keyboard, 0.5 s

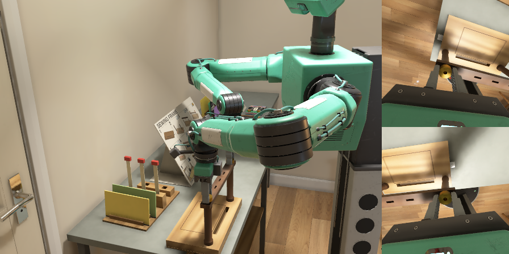R 121 603 1276, 0 100 0, 28 0 96, 27. L 28 601 1022, 0 100 0, 24 0 97, 27. Base. Camera 802, -1 35 94, 100 3 0

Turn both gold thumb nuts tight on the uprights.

R> s1 e1 z13 L> f1 e1 z15
